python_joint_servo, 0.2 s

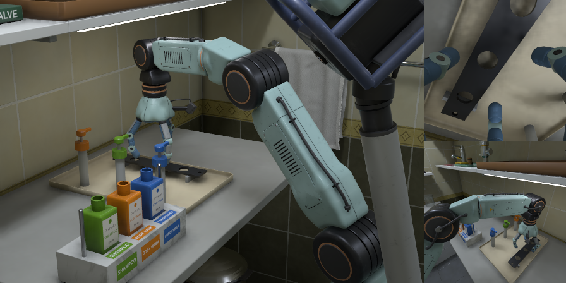R joints 47 21 65 10 84 -112, 418 -380 911, 0 -1 -100, 43 90 -1, 83, tips 0 -49 146, 43 25 147, -43 25 147. Torso joints 21. Base. Camera 207 1044 1428, 5 -95 -32, -100 -5 0
arm.servo_j([0.829, 0.370, 1.136, 0.176, 1.465, -1.956])
arm.gripper.move(0.083)
arm.move_thumb(0.000, -0.049, 0.146)
arm.move_index(0.043, 0.025, 0.147)
arm.move_middle(-0.043, 0.025, 0.147)
torso.move(0.021)
base.move(0.000, 0.000, 0.000)

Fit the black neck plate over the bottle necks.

arm.servo_j([0.827, 0.370, 1.138, 0.175, 1.461, -1.955])
